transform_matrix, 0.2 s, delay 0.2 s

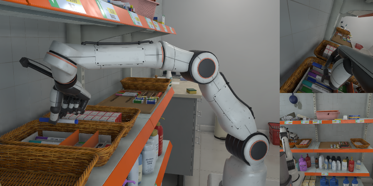R 701 186 75, 31 -5 -95, 5 -100 7, 0, tips 24 52 155, 26 81 157, 9 64 89, -15 61 80, -31 59 73. Base. Camera 227 1009 357, 22 -96 -19, -97 -23 1
matrix: 0.949 0.048 0.312 0.701 0.066 -0.997 -0.048 0.186 0.309 0.067 -0.949 0.075; gripper: 0.000; thumb: 0.024 0.052 0.155; index: 0.026 0.081 0.157; middle: 0.009 0.064 0.089; ring: -0.015 0.061 0.080; little: -0.031 0.059 0.073
base: 0.000 0.000 0.000

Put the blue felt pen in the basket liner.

matrix: 0.950 0.057 0.308 0.705 0.055 -0.998 0.014 0.224 0.308 0.003 -0.951 0.045; thumb: 0.025 0.057 0.153; index: 0.027 0.077 0.155; ring: -0.015 0.062 0.079
